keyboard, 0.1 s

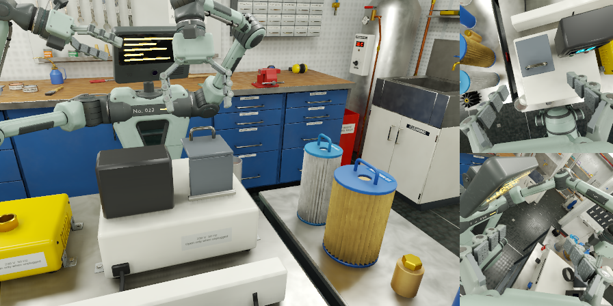R -308 92 881, 79 41 45, 59 -35 -73, 116. L -63 193 675, 12 92 -37, -96 1 -29, 116. Camera 450, 1 40 92, 100 -1 0

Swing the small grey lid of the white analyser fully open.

L> a1 s1
